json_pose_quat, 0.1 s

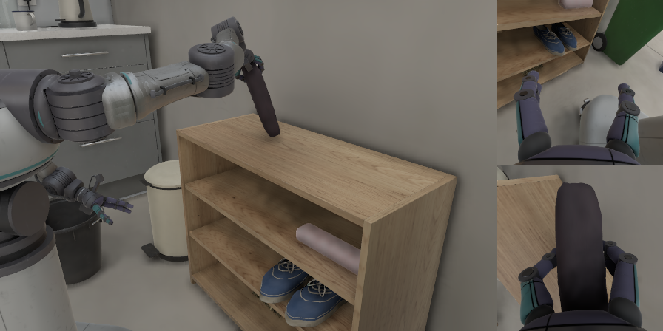R 541 -375 815, 72 -25 -65, 19 -83 53, 34, tips 0 -26 95, 8 19 96, -8 18 96. L 270 -71 513, -10 -90 -42, -98 2 18, 83, tips 0 50 96, 8 -49 97, -8 -49 97. Camera -496 -503 978, 91 13 -38, 13 -99 -2
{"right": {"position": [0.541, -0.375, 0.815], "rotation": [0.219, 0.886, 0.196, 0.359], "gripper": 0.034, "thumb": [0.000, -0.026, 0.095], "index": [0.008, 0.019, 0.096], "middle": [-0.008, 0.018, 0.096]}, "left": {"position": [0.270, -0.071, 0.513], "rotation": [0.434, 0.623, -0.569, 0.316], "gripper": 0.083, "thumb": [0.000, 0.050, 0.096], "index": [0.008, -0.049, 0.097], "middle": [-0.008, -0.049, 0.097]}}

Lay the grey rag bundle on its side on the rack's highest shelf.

{"right": {"position": [0.537, -0.370, 0.816], "rotation": [0.222, 0.885, 0.200, 0.358], "gripper": 0.019, "thumb": [0.000, -0.001, 0.087], "index": [0.008, 0.000, 0.089], "middle": [-0.008, 0.001, 0.090]}}
